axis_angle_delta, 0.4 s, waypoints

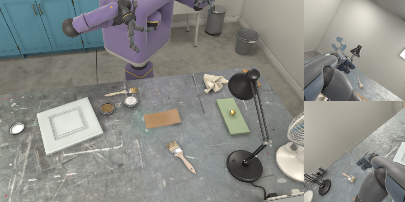R 406 -432 1358, 86 24 -46, 6 -93 -37, 83, tips 17 -26 96, 26 105 98, 7 105 98. L 442 88 1322, -22 -94 -25, -97 24 -3, 83, tips 17 11 104, 26 -92 107, 7 -92 107. Camera 1020 -1233 2010, -40 56 -73, 81 58 -1

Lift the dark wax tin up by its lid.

right position: -3.6 -1.6 -14.9; rotation: -0.37 0.92 0.12 24.7; thumb: 0.0 0.9 0.5; index: 0.0 -0.7 0.5; middle: 0.0 -0.7 0.5
left position: 0.0 0.0 0.0
